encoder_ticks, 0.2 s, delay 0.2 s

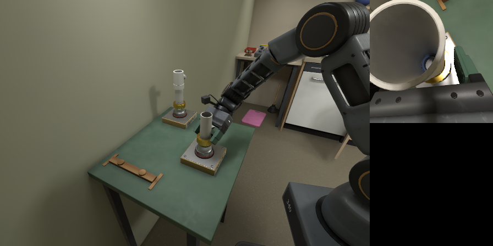R joints 49 36 104 54 68 42, 445 -225 112, 45 63 -63, 81 -58 0, 70. Torso joints 520. Camera 404 302 513, 18 -81 -55, -98 -21 -1
2604,2457,3234,2668,2827,2528,70,520

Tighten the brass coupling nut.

2508,2643,2885,2337,3180,2355,70,520
